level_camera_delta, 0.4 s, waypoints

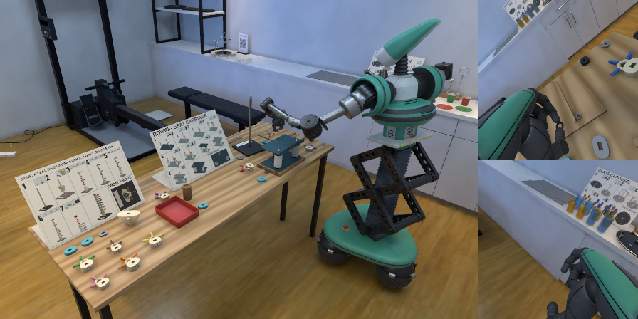R 883 771 2270, -32 94 13, 36 0 93, 34, tips 16 13 110, 15 80 110, 6 44 74, -10 40 66, -21 39 60. L 241 854 1856, -1 100 0, -68 0 -73, 3, tips 18 -33 107, 18 -58 108, 7 -45 63, -10 -42 57, -22 -42 51. Base. Camera 940, 0 49 87, 100 -1 0

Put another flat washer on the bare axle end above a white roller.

R500500500500500500501t500500500i500500500m500500500r500500499l500500499 L527446418500502499497t500494497i501506497m500500501r499499500l501500500 B500500500
